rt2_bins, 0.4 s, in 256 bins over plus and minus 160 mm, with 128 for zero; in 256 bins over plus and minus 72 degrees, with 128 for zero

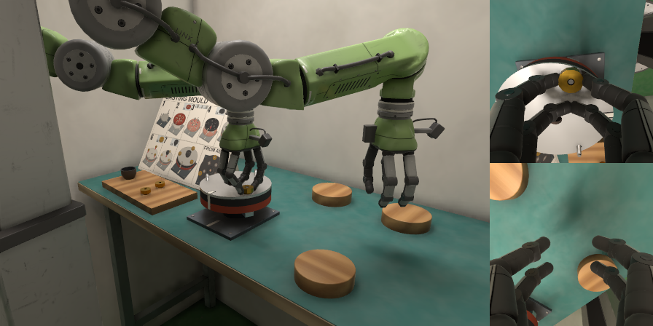R 373 -429 140, 0 0 -100, -84 -55 0, 49, tips 18 -33 147, 18 33 146, -18 33 147, -18 -32 147. L 343 -118 108, 0 0 -100, -95 33 0, 21, tips 19 18 145, 18 -19 146, -18 -5 141, -18 5 141. Base. Camera -304 -528 406, 81 50 -30, 52 -85 -2

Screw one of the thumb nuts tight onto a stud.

0 128 128 128 128 128 128 154 128 128 128 128 128 128 128 128 128 128 128 128 135 120 128 128 128 37 243 128 128 128 128 128 128 128 128 128 128 128 128 128 128 128
